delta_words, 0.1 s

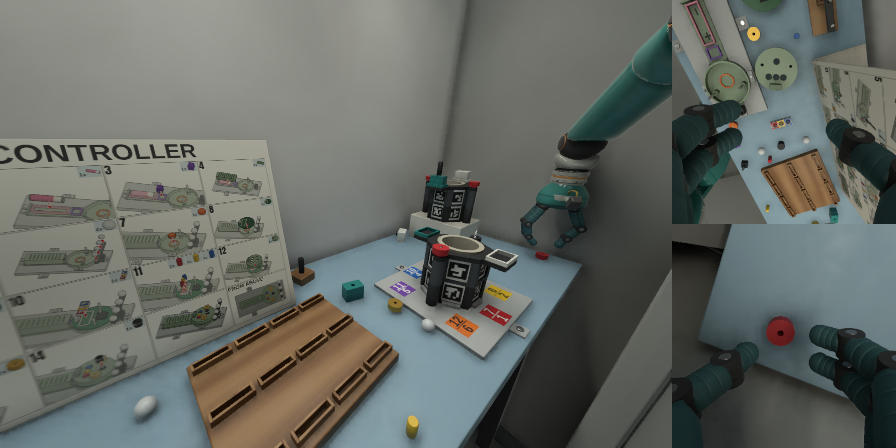R 537 236 525, 0 100 1, -90 -1 43, 37, tips 0 -28 145, 12 26 146, -12 26 146. L -380 -4 46, 0 100 0, -28 0 96, 62, tips 0 40 145, 12 -39 146, -12 -39 146. Base. Head -46 20. Camera 289, 0 34 94, 100 0 0

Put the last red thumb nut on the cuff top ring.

R right 3 down 15 near 3 tipleft 1 close 1t500500500i500500500m500499500 L right 0 open 1t500501500i500500500m500500500
